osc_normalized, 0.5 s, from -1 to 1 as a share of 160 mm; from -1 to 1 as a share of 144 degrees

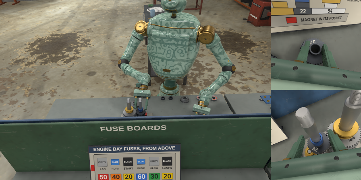R 537 -63 145, 80 18 -57, 20 -98 -3, 60. L 436 308 32, 82 -5 -57, -4 -100 2, 31. Base. Camera 1419 330 1018, -72 -35 -60, -40 92 -5

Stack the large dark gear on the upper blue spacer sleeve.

[-0.394, -0.191, -0.009, 0.001, -0.001, -0.011, -0.09, 0.064, -0.244, 0.508, 0.002, 0.000, -0.034, 1.00, 0.000, 0.000, 0.000]
